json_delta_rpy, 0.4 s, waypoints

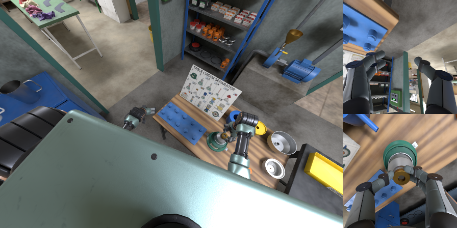R 447 -234 167, -2 -1 -100, -87 -49 2, 25, tips 0 -21 145, 12 16 145, -12 26 147. L 449 344 137, 58 16 -80, -26 97 0, 63, tips 0 41 146, 12 -39 147, -12 -39 147. Base. Camera 112 21 903, 42 17 -89, 37 -93 0

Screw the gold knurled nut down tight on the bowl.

{"right": {"position": {"x": -1.9, "y": 4.0, "z": 0.0}, "rotation": {"roll": 0.1, "pitch": 0.2, "yaw": -7.8}, "grip": 0.07, "thumb": {"thumb_x": 0.0, "thumb_y": 16.0, "thumb_z": -6.3}, "index": {"index_x": 0.0, "index_y": -3.1, "index_z": -0.4}, "middle": {"middle_x": 0.0, "middle_y": -23.8, "middle_z": -8.0}}, "left": {"position": {"x": -0.3, "y": 1.6, "z": -0.5}, "rotation": {"roll": -0.1, "pitch": 0.0, "yaw": 0.0}, "thumb": {"thumb_x": 0.0, "thumb_y": 0.2, "thumb_z": 0.0}, "index": {"index_x": 0.0, "index_y": -0.3, "index_z": 0.0}, "middle": {"middle_x": 0.0, "middle_y": -0.3, "middle_z": 0.0}}, "base": {"forward": 0.2, "left": 0.1, "turn_left": 0.1}}
